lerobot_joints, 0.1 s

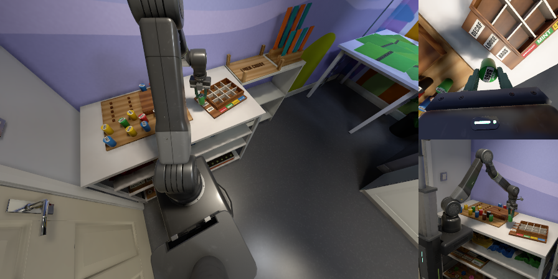R joints 25 44 85 0 52 8, 497 -276 133, 0 0 -100, -54 -84 0, 40. Torso joints 534. Base. Camera -108 -31 720, 46 -23 -86, -44 -90 0
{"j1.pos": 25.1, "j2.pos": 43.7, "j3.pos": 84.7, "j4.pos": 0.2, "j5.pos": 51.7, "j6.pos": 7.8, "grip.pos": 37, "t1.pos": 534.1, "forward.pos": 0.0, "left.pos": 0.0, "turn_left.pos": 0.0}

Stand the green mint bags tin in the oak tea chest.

{"j1.pos": 30.2, "j2.pos": 46.6, "j3.pos": 78.7, "j4.pos": -0.1, "j5.pos": 54.6, "j6.pos": 2.9, "grip.pos": 28, "t1.pos": 534.2, "forward.pos": 0.0, "left.pos": 0.0, "turn_left.pos": 0.0}
